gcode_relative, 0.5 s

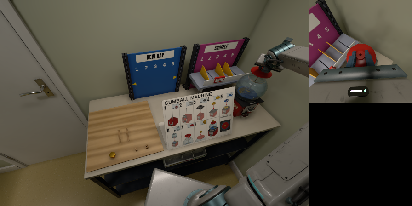R 760 -233 343, 69 -27 -68, -36 -93 0, 26. Base. Head 15 49. Camera -1 171 766, 64 18 -75, 27 -96 0

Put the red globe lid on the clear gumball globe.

G91 G1 X-0.2 Y0.4 Z-24.9 A0.2 B0.1 C0.0 S0.0
